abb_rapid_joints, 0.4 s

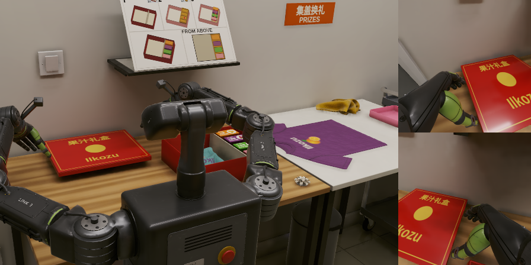R joints 105 36 -92 62 103 -57 40, 672 -174 108, 0 53 -85, 100 -6 -4, 84, tips 15 -3 125, 21 97 125, 4 96 125, -13 97 122, -28 98 106. L joints 95 37 -75 58 95 -63 33, 678 199 94, -2 -54 -84, -100 -3 3, 84, tips 15 3 124, 21 -97 125, 4 -96 125, -12 -97 121, -28 -97 106. Torso joints 242. Base. Camera -776 443 731, 80 -46 -37, -48 -87 4
T_ROB_R: MoveAbsJ [104.9,36.3,-91.5,61.8,102.7,-56.9,40.0], vmax, fine, tool0;
T_ROB_R: g_MoveTo 84.5;
T_ROB_R: Set_thumb [14.8,-3.0,124.6];
T_ROB_R: Set_index [21.0,96.7,125.5];
T_ROB_R: Set_middle [4.0,96.3,125.1];
T_ROB_R: Set_ring [-12.5,96.8,121.9];
T_ROB_R: Set_little [-27.8,97.7,105.8];
T_ROB_L: MoveAbsJ [95.1,36.6,-74.7,57.6,95.2,-63.0,32.6], vmax, fine, tool0;
T_ROB_L: g_MoveTo 84.3;
T_ROB_L: Set_thumb [15.1,2.9,124.4];
T_ROB_L: Set_index [20.9,-96.6,125.3];
T_ROB_L: Set_middle [4.0,-96.3,125.0];
T_ROB_L: Set_ring [-12.2,-96.8,121.2];
T_ROB_L: Set_little [-28.0,-96.8,106.3];
Set_torso [241.8];
Set_base [0.0,0.0,0.0];

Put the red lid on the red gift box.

T_ROB_R: MoveAbsJ [101.0,32.9,-92.9,55.6,104.4,-52.8,35.4], vmax, fine, tool0;
T_ROB_R: g_MoveTo 84.9;
T_ROB_R: Set_thumb [14.5,-3.2,124.4];
T_ROB_R: Set_index [20.9,96.7,125.4];
T_ROB_R: Set_middle [4.0,95.9,125.1];
T_ROB_R: Set_ring [-12.6,97.2,121.9];
T_ROB_R: Set_little [-27.8,98.2,105.9];
T_ROB_L: MoveAbsJ [93.4,32.5,-76.0,49.4,97.0,-60.0,27.1], vmax, fine, tool0;
T_ROB_L: g_MoveTo 83.8;
T_ROB_L: Set_thumb [15.0,3.0,124.3];
T_ROB_L: Set_index [20.9,-96.7,125.3];
T_ROB_L: Set_middle [3.9,-96.5,125.1];
T_ROB_L: Set_ring [-12.2,-96.6,121.2];
T_ROB_L: Set_little [-28.0,-97.0,106.2];
Set_base [-0.2,-0.1,0.0];
